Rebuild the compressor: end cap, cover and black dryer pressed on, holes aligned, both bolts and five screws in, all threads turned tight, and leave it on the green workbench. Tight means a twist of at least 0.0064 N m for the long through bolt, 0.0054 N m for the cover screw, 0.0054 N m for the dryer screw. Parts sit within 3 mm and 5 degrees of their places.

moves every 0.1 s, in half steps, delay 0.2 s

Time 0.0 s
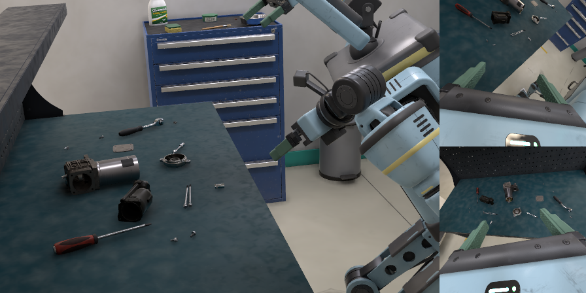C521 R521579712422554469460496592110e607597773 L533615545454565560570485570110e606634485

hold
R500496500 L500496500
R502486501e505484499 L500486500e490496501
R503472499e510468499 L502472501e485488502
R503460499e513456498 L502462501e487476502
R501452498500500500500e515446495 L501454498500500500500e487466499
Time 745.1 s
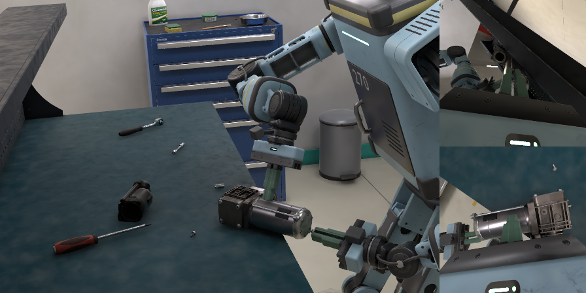C521 R521661580475590464418500557000e515616673 L549680575419499558446538425010e651640513

L500498500588502443500e480492472
L498500499555502463500
L498500499513500489486
L499502497465500523500
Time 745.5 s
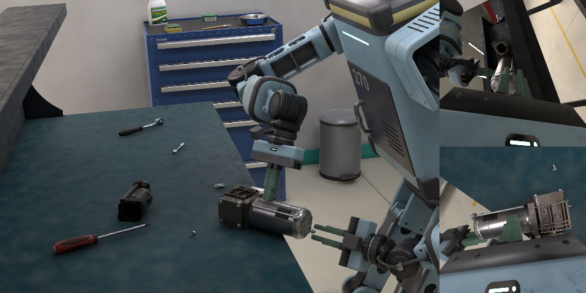C521 R521661580475590464418500557000e515615673 L549679575418499558477593470013e646638506

L499504497426498549500
L498504496410498561500
L498504496414498558500
L499502497445498537500
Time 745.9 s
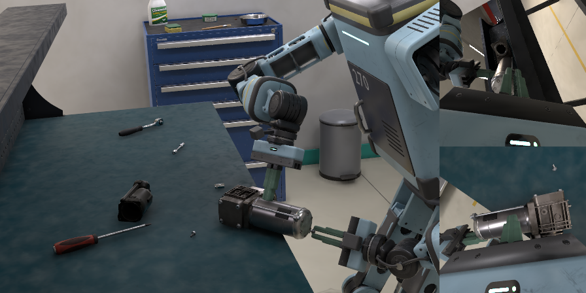C521 R521661580475590464418500557000e515615673 L549680575418499558459571443006e650639511

L501500498485500510510
L502500501535502477507
L502498501575502449500
L499496502591502438500
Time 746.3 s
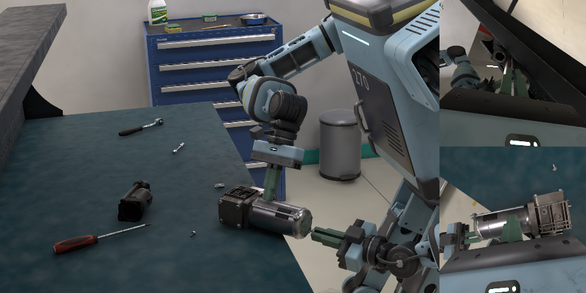C521 R521661580475590464418500557000e515615673 L548680575419499558446538425009e651640514

L499498502589500441500
L498500499555500463500
L499500497514500492486
L498500499465500523500
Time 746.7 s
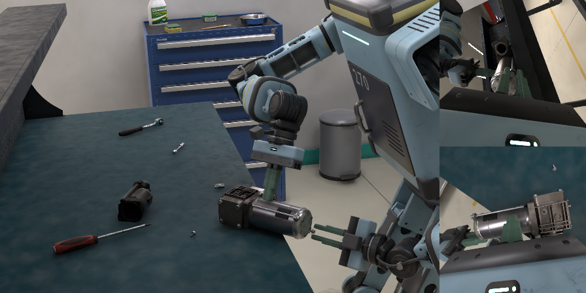C521 R521661580475590464418500557000e515615673 L549679575418499558478593470013e646638506

L498504499426500549500
L498504496410498561500
L498504496414498558500
L499502497445498537500
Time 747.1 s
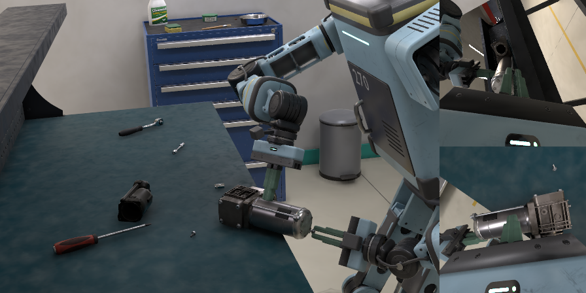C521 R521661580475590464418500557000e515615673 L549680575419499558463578449006e648638509

L500500500485500510510
L502500501535502477507
L500498500575502449500
L497498501590500439500
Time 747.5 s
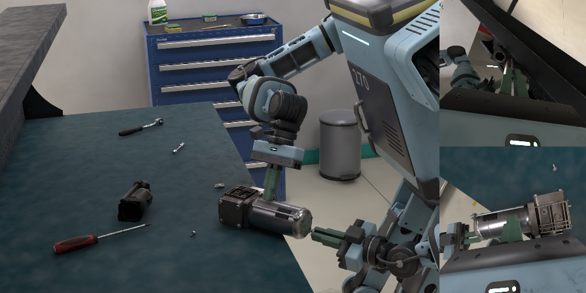C521 R521661580475590464418500557000e515615673 L549680575419499558447542427016e650639512

L499498502588500443500e482494475
L500498500557502464500
L498500499515502490486
L497502498465500523500
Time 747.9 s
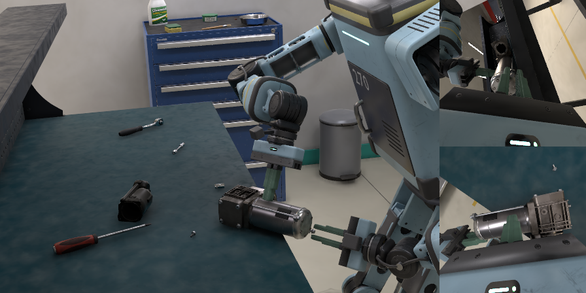C521 R521661580475590464418500557000e515616673 L549679575418499558477593470013e646638506

L498504496426498549500
L498504496409498560500
L498502496412498557500
L499502497448498536500
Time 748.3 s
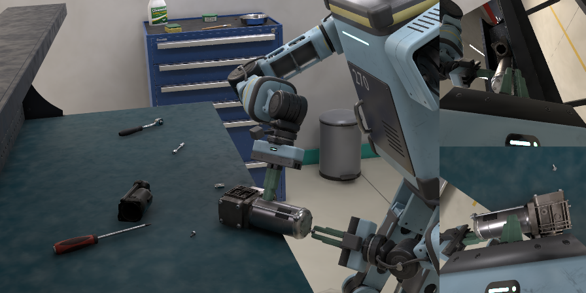C521 R521661580475590464418500557000e515616673 L549680575419499558462578449006e648639509

L498500499483498513500
L500500500
hold
L500500500508500495510
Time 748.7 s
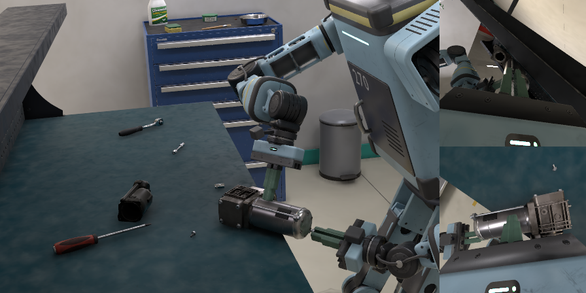C521 R521661580475590464418500557000e515616673 L548680575418499558446537424006e651640513

L502498501539502474507
L501498503574502451500
L497498501589502441500
L498498499585502444500
